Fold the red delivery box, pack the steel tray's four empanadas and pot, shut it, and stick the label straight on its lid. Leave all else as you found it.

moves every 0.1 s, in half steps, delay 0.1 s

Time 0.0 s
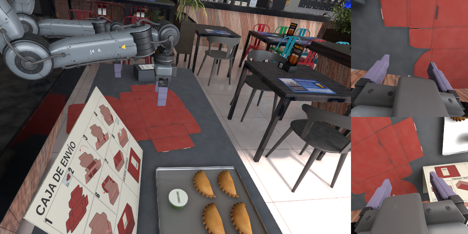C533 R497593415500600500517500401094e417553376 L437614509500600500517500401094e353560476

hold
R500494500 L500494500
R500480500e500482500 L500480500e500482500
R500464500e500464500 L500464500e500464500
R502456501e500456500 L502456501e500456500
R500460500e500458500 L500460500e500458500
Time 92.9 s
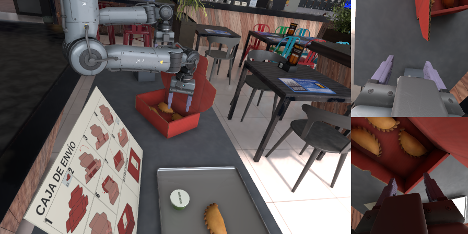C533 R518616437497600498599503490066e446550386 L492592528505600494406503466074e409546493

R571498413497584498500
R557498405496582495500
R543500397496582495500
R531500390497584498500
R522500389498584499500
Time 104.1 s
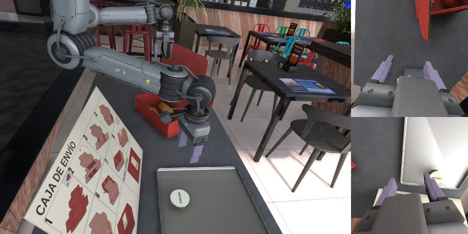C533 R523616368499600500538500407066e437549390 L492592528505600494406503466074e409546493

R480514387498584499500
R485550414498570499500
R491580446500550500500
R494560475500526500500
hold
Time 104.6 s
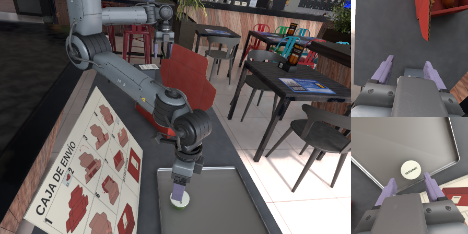C533 R519628346500600501476501403066e446550394 L492592528505600494406503466074e409546493

R501502498
hold
R502506501500500500508
R507530498
R514552495e532500497
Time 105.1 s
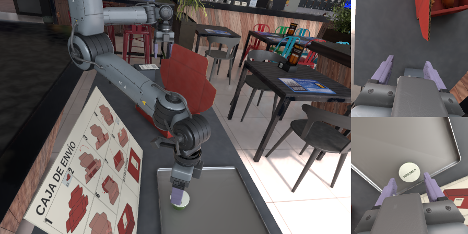C533 R519630345500600500475500403066e448550394 L492592528505600494406503466074e409546493

R511548498e530500497
R504530501e516500499
R499516502
hold
hold
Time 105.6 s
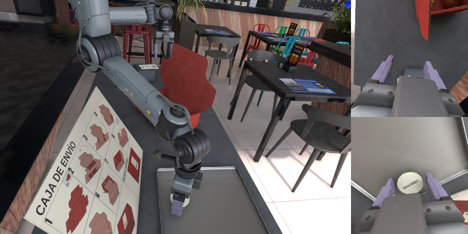C533 R521639345500600501475500403074e453550393 L492592528505600494406503466074e409546493

hold
hold
hold
R500500500500500500497
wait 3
R500500500500500500497
hold
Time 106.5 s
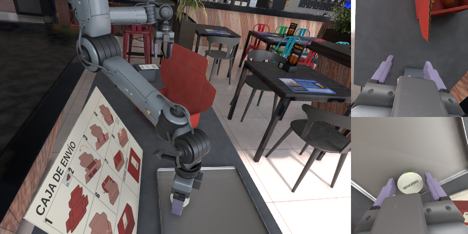C533 R521639345500600500475500403071e453550394 L492592528505600494406503466074e409546493

R500500500500500500497
hold
R500500500500500500497
hold
R500500500500500500497
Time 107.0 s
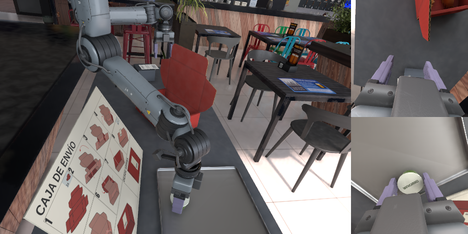C533 R521639345500600500475500403062e453550394 L492592528505600494406503466074e409546493

hold
R500500500500500500497
hold
R500500500500500500497
hold
R501490498
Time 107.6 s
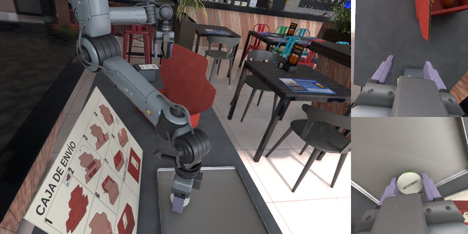C533 R521639345500600500475500403056e453550394 L492592528505600494406503466074e409546493

R501474498
R501446508
R503416525
R508418556
R515448592
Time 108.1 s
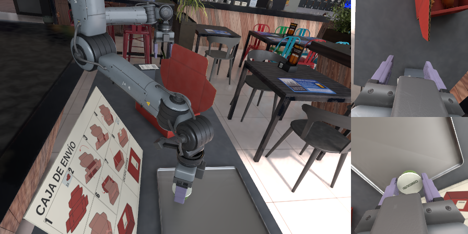C533 R522627347500600500475500403056e448550394 L492592528505600494406503466074e409546493

R518474619
R517482626
R518484625500498500500
R520486623500494500500
R520484623502480501500
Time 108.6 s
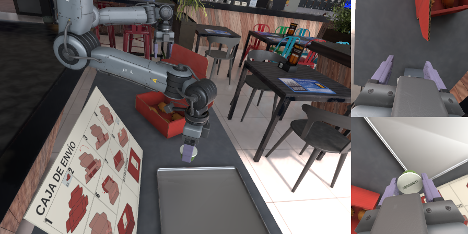C533 R527618381500600499476500403056e439550390 L492592528505600494406503466074e409546493

R520484623502458501500
R520484623500446500500
R518484625501440498500
R505486622503440500500
R479492620502440501500
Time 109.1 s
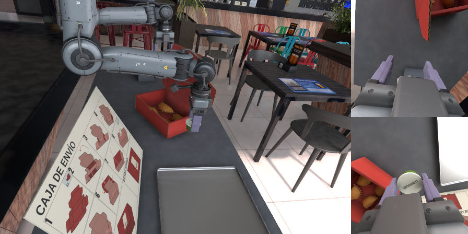C533 R531614411500600499514499401056e446550386 L492592528505600494406503466074e409546493

R454496613500440500500
R436500604500442500500
R427504600502456501500
R423504598503478500500
R429518594
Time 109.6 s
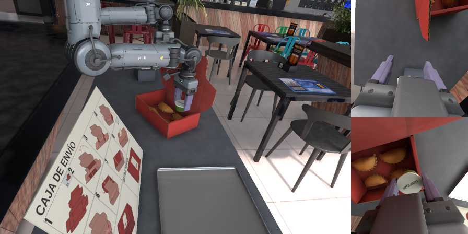C533 R518613442500600499561499421056e448550386 L492592528505600494406503466074e409546493

R438546581
R458576556
R481604525
R496598505
R500564500
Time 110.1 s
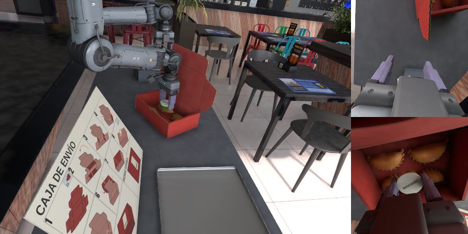C533 R504630460500600500563500423056e448550394 L492592528505600494406503466074e409546493

R501530498
R501510498
R501502498
hold
hold
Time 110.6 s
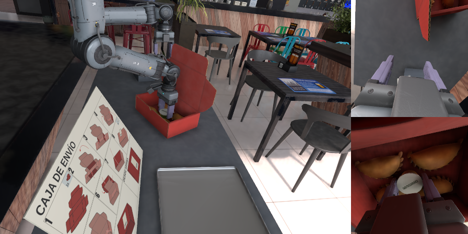C533 R504639460500600500563500423056e448550398 L492592528505600494406503466074e409546493

R500500500500500500490
R500500500500500500490e511500488
R502500501500500500490e520502477
Re524502475
R501498498e525502477
Re526500479
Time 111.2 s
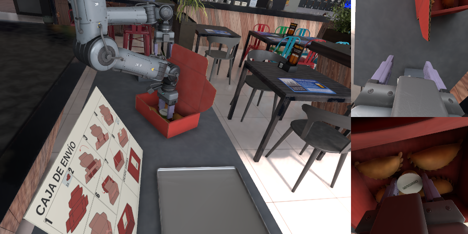C533 R504639460501600500563500423056e451550394 L492592528505600494406503466074e409546493

Re526500482
Re528500486
R500500500e531498489
Re534496491
Re536496492
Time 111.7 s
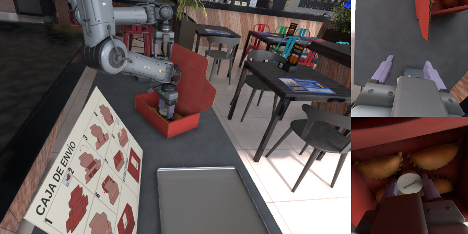C533 R504639460501600500563500423056e459550389 L492592528505600494406503466074e409546493

R500500500e538494493
Re541492496
Re544490498
Re546490499
Re547488501
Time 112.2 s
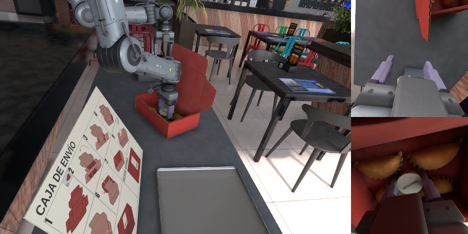C533 R504639460501600500563500423056e470548387 L492592528505600494406503466074e409546493

Re548486503
Re549482505
Re550480508
Re551478509
Re550476510
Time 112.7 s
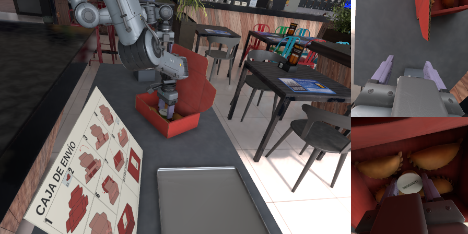C533 R504639460501600500563500422056e484543387 L492592528505600494406503466074e409546493

Re548474513
Re546474515
R500500500e545472517
R500500497499500502518e535478514
Re517488508
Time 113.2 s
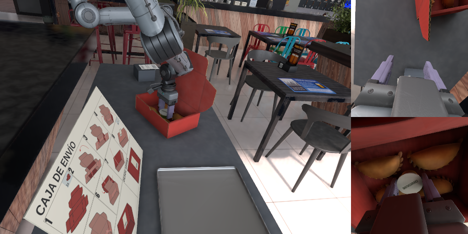C533 R504639460501600500563500422056e499535391 L492592528505600494406503466074e409546493

hold
hold
hold
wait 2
R500498500
R500494500
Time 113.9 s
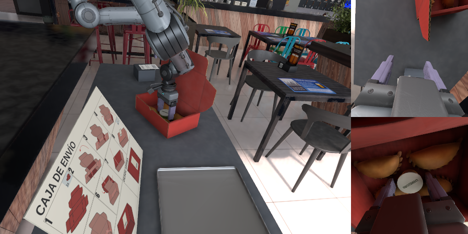C533 R504639460500600500563500422074e499534392 L492592528505600494406503466074e409546493

R500490500
R500470500
R500440500
R505414496501500498500e523484473
R507394488504500495500e532474464
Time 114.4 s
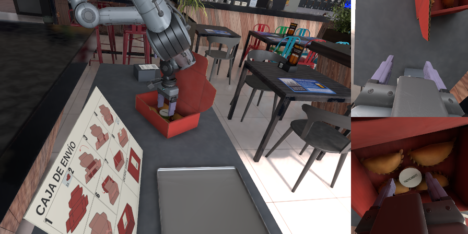C533 R504631460500600500563500422074e501534389 L492592528505600494406503466074e409546493

R512382481506500492500e536466462
R513378482506500492500e552450472
R516378492507500490500e562438487
R520378503508500489500e576412502
R520380510508500489500e585386517
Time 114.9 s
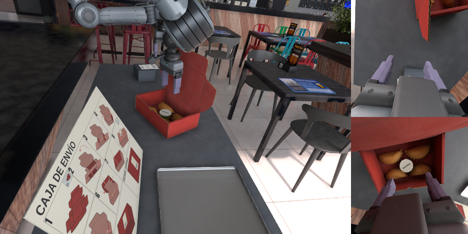C533 R507596457509599508563500423074e517517381 L492592528505600494406503466074e409546493

R525380514510500487500e577376524
R530382520510500487500e562376527
R535386527510500487500e548374529
R553412543507500490500e536380532
R574458561504500495500e521402541
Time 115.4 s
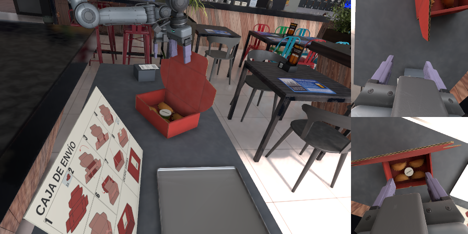C533 R514566462520596517564500423074e532490386 L492592528505600494406503466074e409546493

R568494556e509448534
R534516528e501494516
R498524499e498510503
R477518480
R465522471
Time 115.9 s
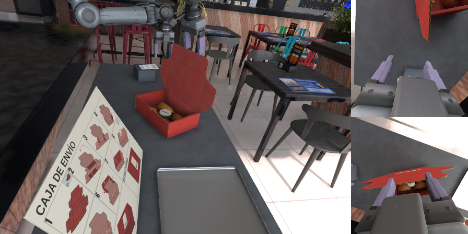C533 R526562472523596519564500423074e534477392 L493592528505600494406503466074e409546493

R460524467
R460528467
R461532468500500500500
R463540469502500497500
R466550472504500495500
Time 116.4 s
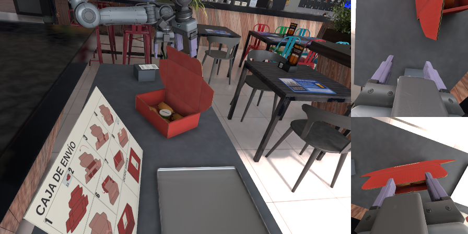C533 R517564464524595520563500423074e534479389 L493592528505600494406503466074e409546493

R473554477505500494500
R479554484507500490500
R489556492507500490500
R497558498506500492500
R506560505505500494500
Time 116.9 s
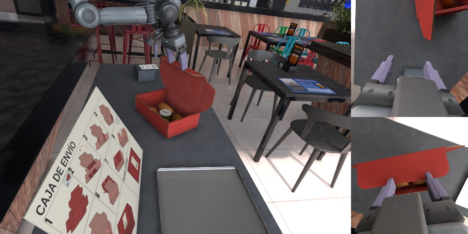C533 R511577459530592525563500423074e532489384 L492592527505600494406503466074e409546493

R514560511
R519556515
R522548517
R506526505
R479492481e500498493
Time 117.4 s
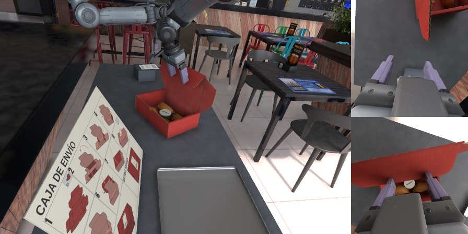C533 R515592463533591527564500423074e529496383 L492592528505600494406503466074e409546493

R458466466498500503500e502490487
R455452463495500506500e505486494
R475460453487484508500e508474476 L501500498
R511482433476454505500e504462438 L504500495
R537500415472432504500e498452413 L506500489
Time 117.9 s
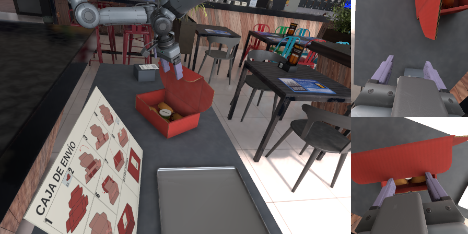C533 R507584454528593524567499426074e530493380 L492592528505600494406503466074e409546493

R542504411472426504500e495450418 L507502488
R547504418473424502500 L506500489
R558508426475424503500 L504500491
R574512433476424505500 L504500491
R588514444481422505500 L506500492
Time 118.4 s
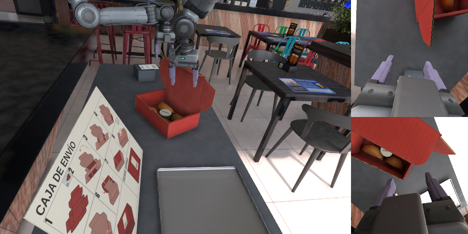C533 R520585432513598513599489488074e529481359 L494592525505600494406503467074e409546492

R597516455484422508500e504476501 L506500492
R602516465484422508500 L506500489
R599516495490424507500 L504500491
R589516538498430506500 L504500491
R579514578504438505500 L506500492
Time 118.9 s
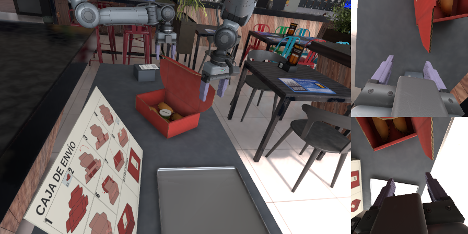C533 R546590422500600503581498558074e530476362 L495592522505600494406503466074e410545492

R569510598508448503500 L506500492
R550508580506464502500e508504589 L504500495500502500500
R522504537503484500500 L501500496
L500500497500500500500
hold
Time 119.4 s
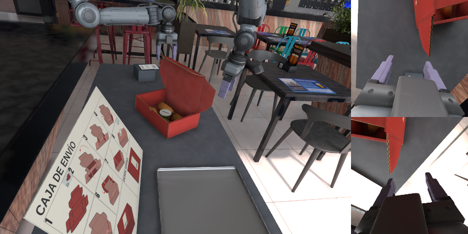C533 R562592441495600506551497586074e534478385 L496592521505600494406503467074e410545492

hold
R494500511500500500500 L506500495
R488500519 L514502485
R485500519 L515500484
R488500513 L511500486
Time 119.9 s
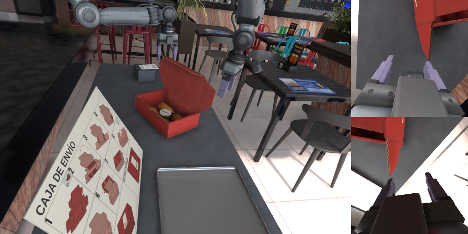C533 R561592442495600506551497586074e534479386 L498592519505600494406503467074e411545492

R483502502 L499500482
R477502490 L486500479
R465504483 L477502470
R458506483 L473504462
R445508486 L473508449
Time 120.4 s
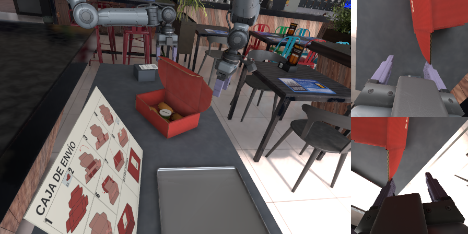C533 R555592441496600505551498586074e534479383 L496593514504600495405502467074e408546490

R433510489 L476510436
R422514501 L485514424
R417518510 L493518420
R428518516e498514509 L502518428
R444518515e499512514 L504518442
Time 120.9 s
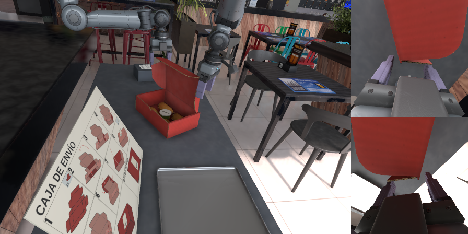C533 R536596440495600506551497586074e533481378 L491596495504600494405502468074e399548485

R456520502e498514503 L493520457
R464526485e496516492 L475524466
R469534479 L472532474
R476540482 L479542481
R482544484 L482546487
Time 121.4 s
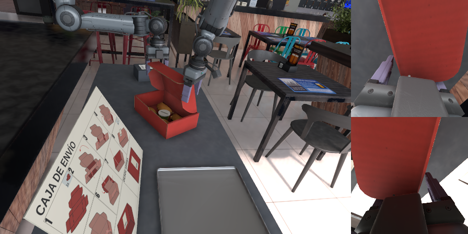C533 R526602439495600506551497586074e532485378 L487602485505600494406503467074e395549485

R486546489 L486544489
R490542493 L490542493
R494538495 L494538495
R496526499 L497524498
R497512500
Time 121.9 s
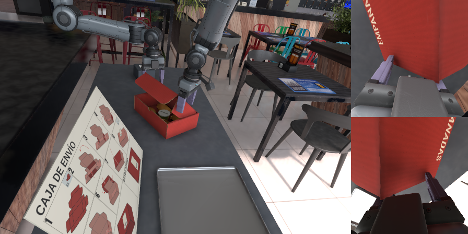C533 R523612436495600507551496586074e531491378 L484613483506600494406504467074e391550488

L500504503
hold
L494498505500498500460
L463480522502494501460
L431462535503490500460
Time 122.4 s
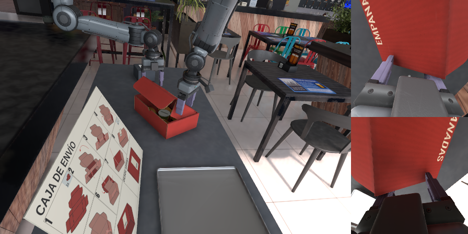C533 R523614436495600506551497586074e530492378 L484614483506600494406503467073e391550488

L416458504509480494500
L416458461513468492460
L420460437514464491460
L430466430513464490460
L474484422512474491472
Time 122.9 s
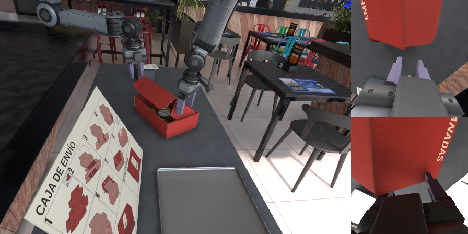C533 R523614436495600506551497586074e530492379 L463603479511599505416512447028e370549501

L524502413509484492500
L561514410507492490500
L569520416507498490500
R500502497500498500500 L552524452
R498500496 L527530491
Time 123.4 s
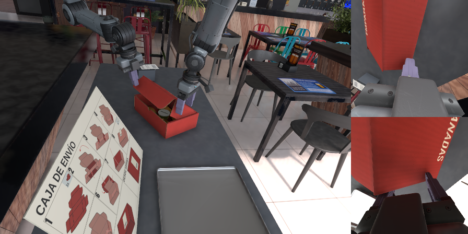C533 R522614436495600506551497586074e530492379 L470604457519597517426525438000e393547510

R495502496500498500500 L512534511
R494504498 L510534513
R495506496499498502500 L513534512
R495506496497496500500 L513532512
R496508495498494499500 L512528511
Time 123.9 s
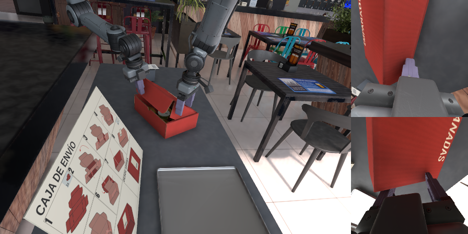C533 R522614435495600507549497587074e530492378 L475612457520597516426526438000e396547507

R496508495500494500500 L510526510
R495508494500496500500 L504526505
R495510494500496500500 L499526502
R495510494500494500500 L496522499
R495510496499494502500 L494518498
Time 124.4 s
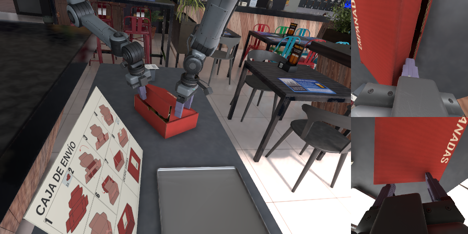C533 R521616434495600506545496589074e530493378 L477620458520597516426526438000e398547506

R495514494496492505500 L489504492
R494520491494488508500 L481488485
R494526491490484510500 L470470487
R496528492490482510500 L461458495
R498526496491486508500 L462450517
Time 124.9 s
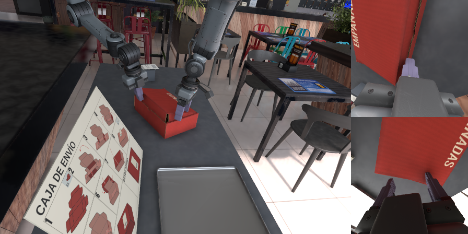C533 R521620433490599503536501593074e530495381 L473618456520597516426526438000e396547507

R498524499495492506500 L470448540
R498518499 L483460565
Re493518502 L497472583
R496500499 L511482598
R496480499 L522488607
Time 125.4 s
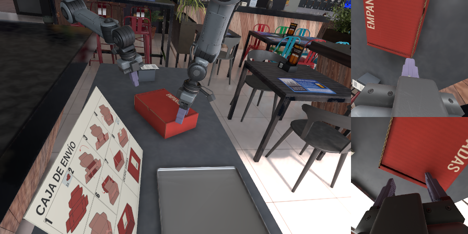C533 R521623432487599500530504595073e529497384 L467607469520597516426526438000e385546516

R498440499 L531494604
R503410500 L537496591
R503434500 L527498553
R500476500 L510500520
R497498500
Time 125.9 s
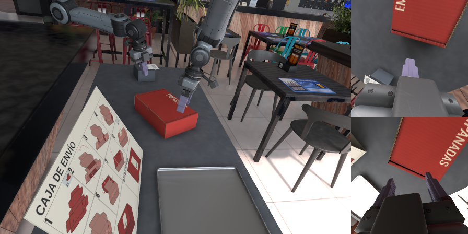C533 R521608432486599499530505595074e531489378 L474605494520597516426525438000e377547512

hold
hold
hold
L498502499
R499500502
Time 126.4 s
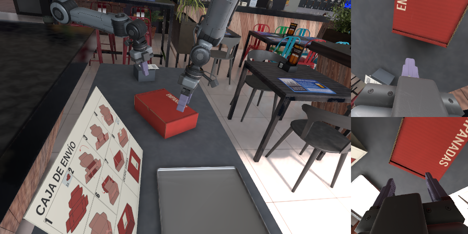C533 R520608432486599499530506595074e531489379 L474605494520597516426526438000e377547513

L500500500
hold
hold
B500500499
B502500491
B505499474
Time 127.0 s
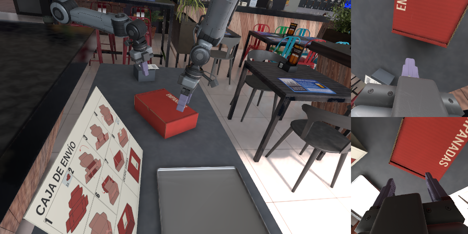C533 R520608432486599499530506595074e531489379 L474605493520597516426526438000e377547513

B508498457
B509497448
B509497449
B508498458
B504499475
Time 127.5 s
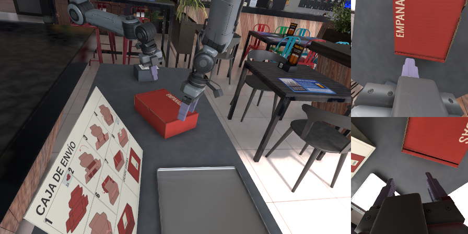C533 R523608414486599501546506589074e525489362 L488605483522597513416526451000e394547518

hold
hold
hold
hold
hold
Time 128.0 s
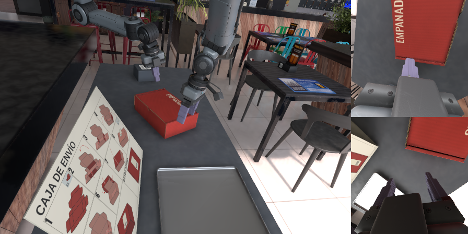C533 R523608412486599501548506588074e523489357 L489605481523597512415526454000e398547518

R500500500
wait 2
R504500521500516497460 L506506558516468495534
R507500543498530496460 L510512618536436489500
R510500556500536497460 L512510650542424487500
R510500550498536496500 L506510640541424486500
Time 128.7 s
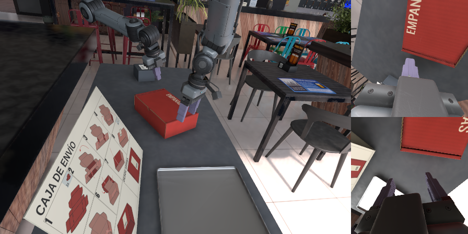C533 R523608416487599502558505581074e523491359 L491606493521593530429536439000e406543530

R509500542498536496460 L502512632541426486500
R508500549499536494460 L503508635542424487500
R511500548499536494462 L504506634541424489500
R509500547499536494500 L500508628540426487500
R509500547498534496500 L496516625537432488500
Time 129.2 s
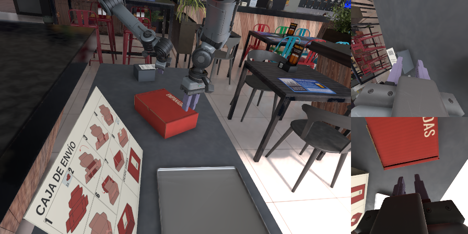C533 R526608431493600505584503554011e523496369 L492609536489568573494573431034e428535535

R508500546500534497500 L492524620533440490500
R509500547501534496500e501510536 L478542611522460494500
R509500544499534494500 L463558598510482497500
R503500530500522497500 L468544561
L487518518
